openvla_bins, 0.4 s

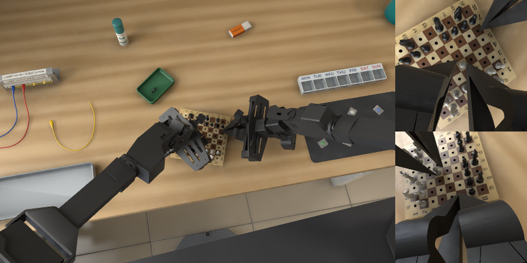R 72 2 907, -64 12 76, 18 -94 30, 0. L 6 19 899, 35 5 93, 56 79 -25, 13. Camera 886, 0 -30 -95

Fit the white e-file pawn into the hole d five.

128 128 128 128 128 128 0 128 128 128 127 128 127 0
